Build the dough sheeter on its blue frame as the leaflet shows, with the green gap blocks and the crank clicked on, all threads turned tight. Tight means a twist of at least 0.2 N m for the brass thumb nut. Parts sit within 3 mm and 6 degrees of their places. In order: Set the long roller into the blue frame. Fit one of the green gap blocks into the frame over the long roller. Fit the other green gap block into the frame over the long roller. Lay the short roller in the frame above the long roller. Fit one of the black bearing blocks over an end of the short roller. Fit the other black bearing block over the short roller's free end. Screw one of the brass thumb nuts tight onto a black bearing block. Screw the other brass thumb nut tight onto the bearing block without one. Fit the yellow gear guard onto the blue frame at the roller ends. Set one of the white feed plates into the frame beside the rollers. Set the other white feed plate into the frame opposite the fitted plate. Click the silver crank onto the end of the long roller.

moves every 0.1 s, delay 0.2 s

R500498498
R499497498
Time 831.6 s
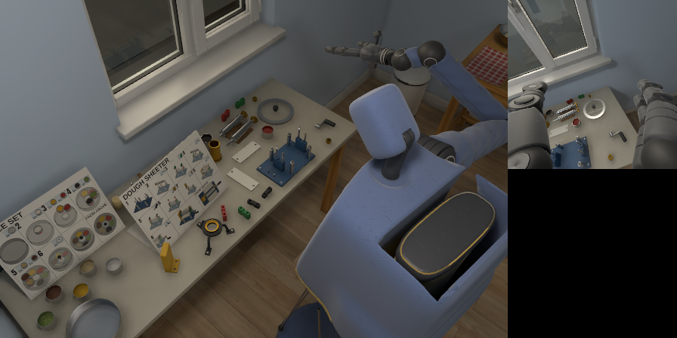C550 R593759622441535573580530551152t500408677i515590678m485590678e732787543

R499493498e499502497
R500488498e499497496
R500483498e500493496
R499479498e500488497
R499474498e499484498
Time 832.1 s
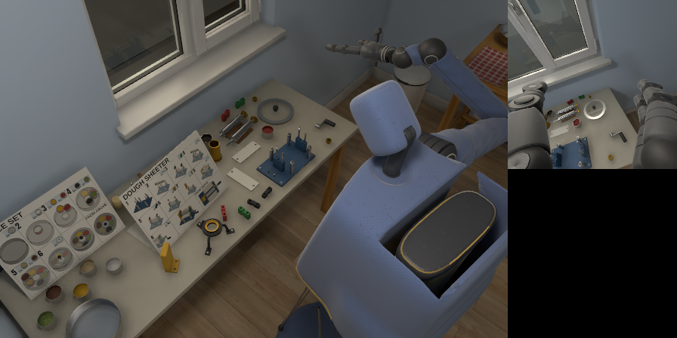C550 R593755622440535572580530551152t500408677i515590678m485590678e733783543

R500472498e499482499
R500476498e500485497
R500478499e500487496
R500478499e499488496
R500476498e499487497
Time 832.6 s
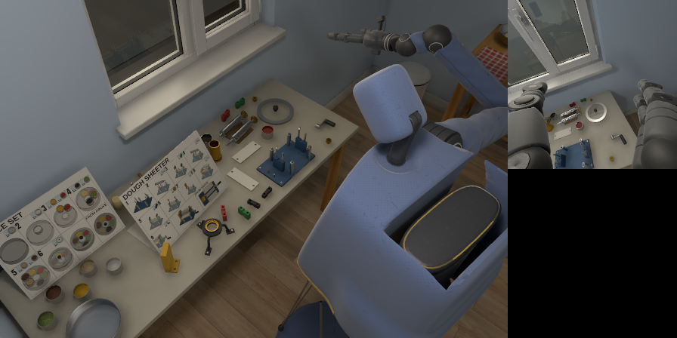C550 R592743622440535572580530551152t500408677i515590678m485590678e733772543

R499478498e500487496
R499478498e500487496
R500477498e499488496
R500476498e499487496
R499477498e500487496
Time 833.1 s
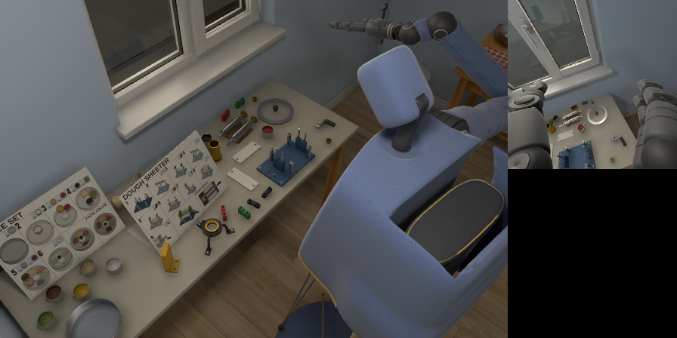C550 R593730622440535572580530551152t500408677i515590678m485590678e732758544

R499478498e500487496
R500478498e500488496
R500478498e500489496
R499477498e499488497
R499476498e499486497
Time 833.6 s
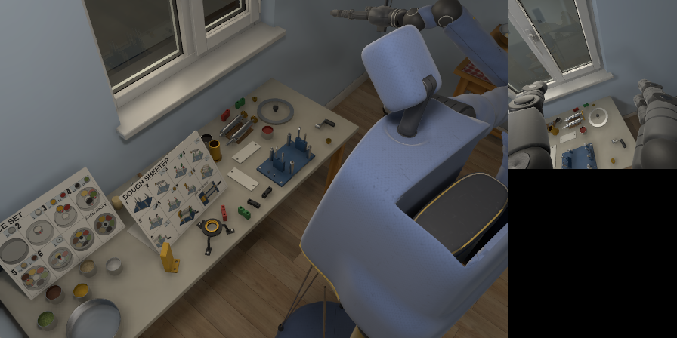C550 R593719622440535572580530551152t500408677i515590678m485590678e733747543

R499477498e500487496
R500478497e500488495
R500479497e500490495
R500482498e499492494
R499486498e499497494
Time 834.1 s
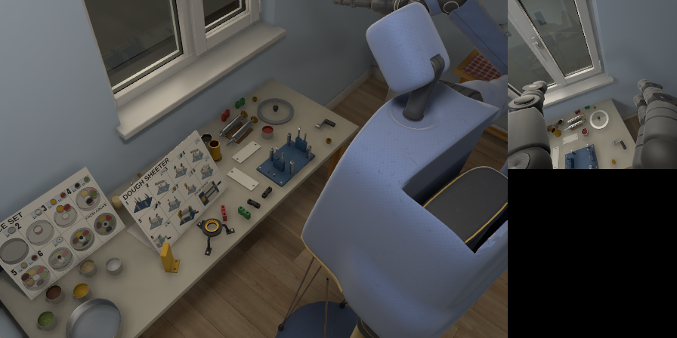C550 R593707622440535572580530551152t500408677i515590678m485590678e733735543

R499491498e499502495
Re500506496
hold
hold
hold
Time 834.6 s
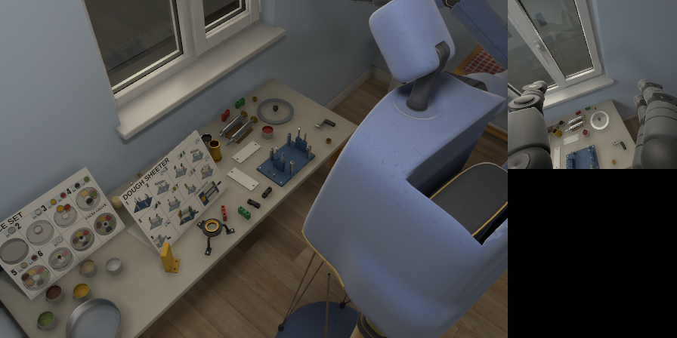C550 R592704622440535572580530551152t500408677i515590678m485590678e732732543

hold
B501500503
B502502512
B505504526
B508506540
B510508551
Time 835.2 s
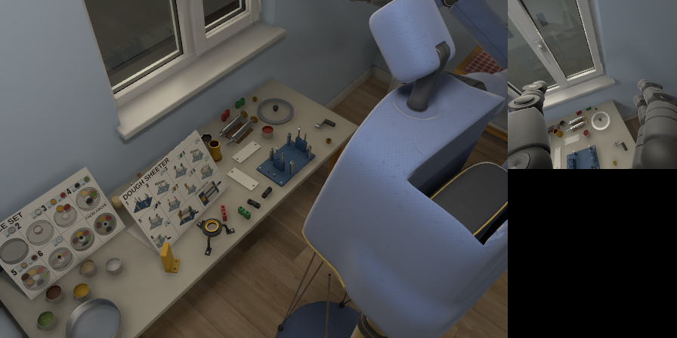C550 R587704622438535571579531554152t500408677i515590678m485590678e726731549

B511510560
B513511567
B514512572
B513512572
B513511569
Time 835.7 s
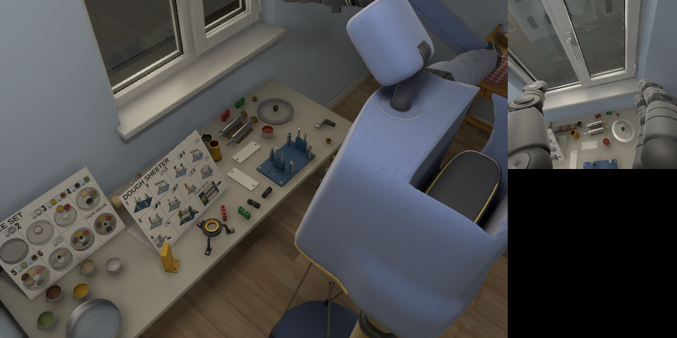C550 R539704618426535558567530568152t500408677i515590678m485590678e693731572

B512510563
B511509554
B508507543
R502498498 B506505530
B503503516
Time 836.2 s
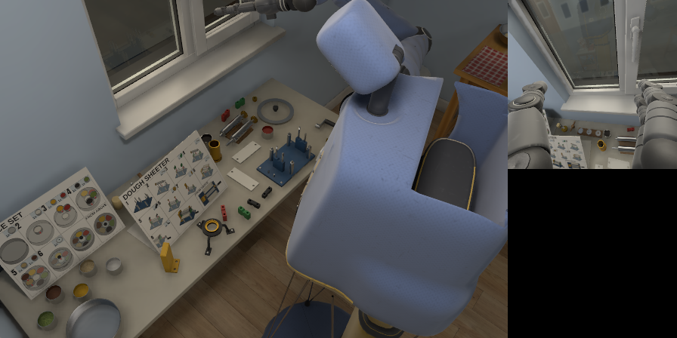C550 R477704598414535537547530583152t500408677i515590678m485590678e635732594

hold
hold
hold
hold
hold
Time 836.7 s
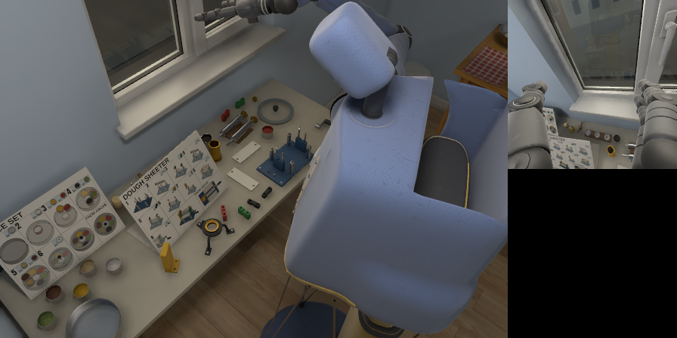C550 R469704593412535533544530585152t500408677i515590678m485590678e629732595

hold
hold
hold
hold
R500499498t500501500i500499500m500499500
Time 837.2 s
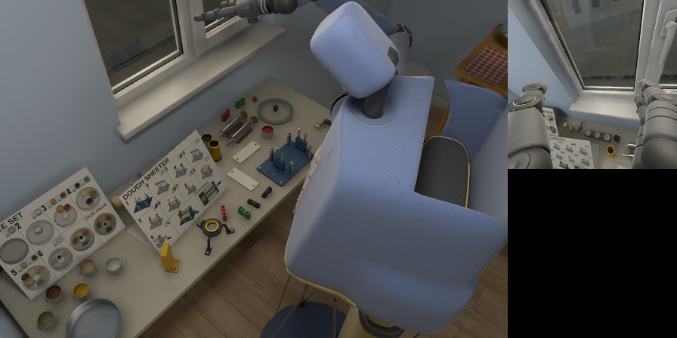C550 R468704593412535533544530585152t500408677i515590678m485590678e629732595

R495501498499500502500t500509500i500491500m500491500
R490504499497500504500t500512500i500488500m500488500
R482509499494501508500t500511500i500489500m500489500
R473514499492501511500t500508499i500490499m500490499
R465521499490501511500t500507500i500489500m500489500
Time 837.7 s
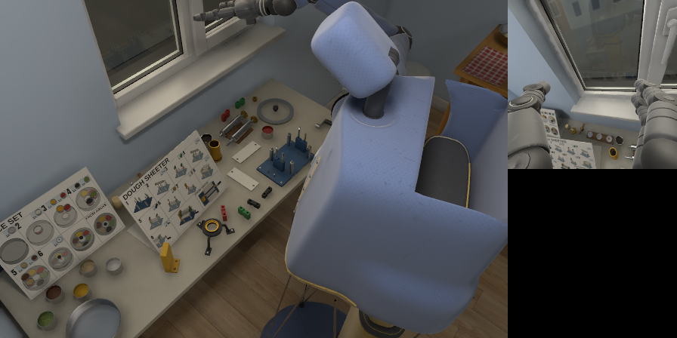C550 R465705594411532532542535583139t500418677i515580679m485580679e628737594

R462528498488502510500t500506500i500489500m500489500
R464535496487503505500t500506500i500488500m500488500
R470539494487504498500t500507500i500489500m500489500
R482539493489505491500t500507500i500489500m500489500
R493535493492505487500t500508500i500488500m500488500
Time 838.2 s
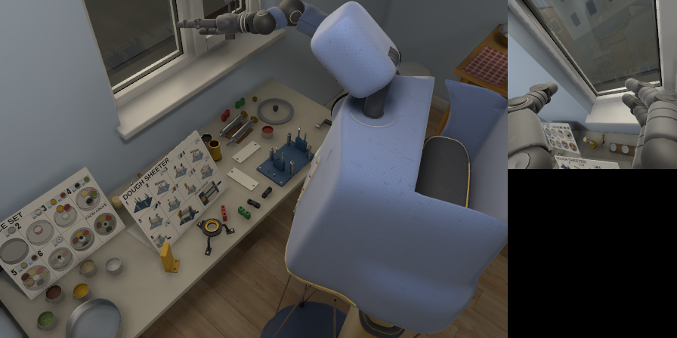C550 R447719594408526530540556573115t500428677i515565678m485565678e621748592

R501526495495504488500t500509500i500488500m500488500e488456519
R503516497496503490500t500509500i500488500m500488500e491464515
R504512497497502492500t500509500i500488500m500488500e496461513
R504512498498502492500t500509500i500488500m500488500e496462512
R504513498497503492500t500509500i500488500m500488500e490475509
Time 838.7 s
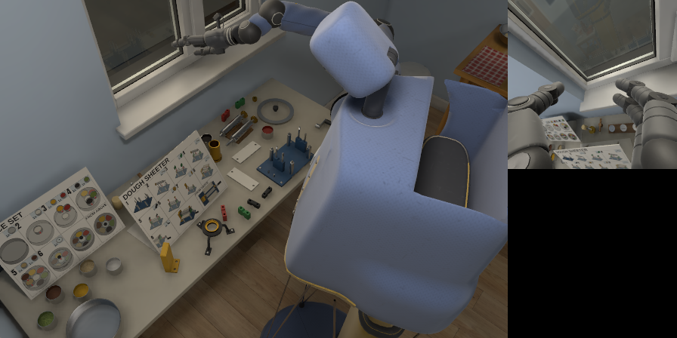C550 R443738592418547533557556560082t500441677i515546678m485546678e613723604

R505513498497503491500t500511500i500495500m500495500
R506515498497503491500t500511500i500494500m500494500
R507517499497504491500t500512500
R509520499496505489500t500512500
R512525500495506486500t500506499i500494499m500494499
